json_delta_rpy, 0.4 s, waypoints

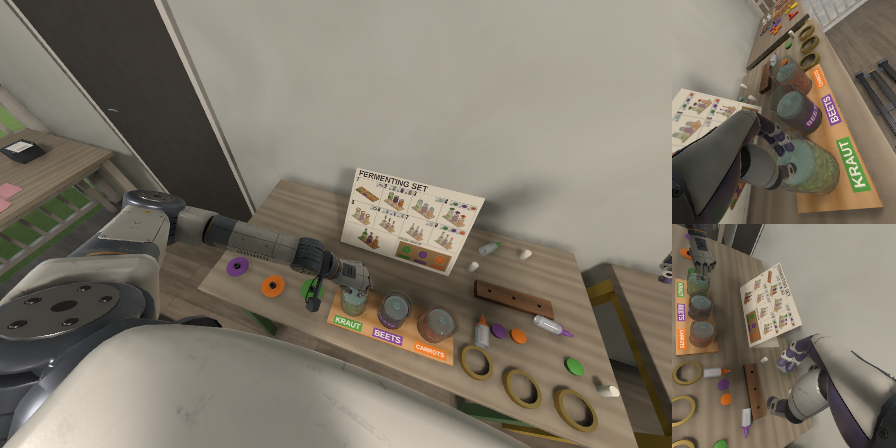R 440 -460 427, 0 0 -100, 64 77 0, 44, tips 15 17 124, 24 76 125, 6 77 125, -10 40 66, -21 39 60. L 370 59 128, 8 -6 -99, -29 95 -8, 14, tips 14 -32 125, 24 -60 125, 6 -61 125, -10 -43 55, -22 -42 50. Base. Head 20 52. Camera 120 26 768, 57 21 -79, 35 -94 0

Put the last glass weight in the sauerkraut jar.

{"right": {"position": {"x": 0.3, "y": -0.5, "z": -0.4}, "rotation": {"roll": 0.3, "pitch": 0.2, "yaw": -0.3}, "grip": 0.47, "thumb": {"thumb_x": 0.1, "thumb_y": -0.6, "thumb_z": 0.2}, "index": {"index_x": 0.0, "index_y": 0.1, "index_z": 0.0}, "middle": {"middle_x": 0.0, "middle_y": 0.1, "middle_z": 0.0}, "ring": {"ring_x": -0.1, "ring_y": 0.1, "ring_z": -0.1}, "little": {"little_x": 0.5, "little_y": -0.1, "little_z": 0.6}}, "left": {"position": {"x": -0.9, "y": 0.3, "z": -3.8}, "rotation": {"roll": 0.0, "pitch": -0.1, "yaw": 0.0}, "grip": 0.00, "thumb": {"thumb_x": 0.0, "thumb_y": -3.9, "thumb_z": -1.0}, "index": {"index_x": 0.0, "index_y": 2.0, "index_z": -1.0}, "middle": {"middle_x": 0.0, "middle_y": 2.2, "middle_z": -1.0}, "ring": {"ring_x": -0.1, "ring_y": -0.2, "ring_z": -0.1}, "little": {"little_x": 0.4, "little_y": 0.0, "little_z": -0.1}}, "base": {"forward": 0.0, "left": -0.1, "turn_left": 0.0}}
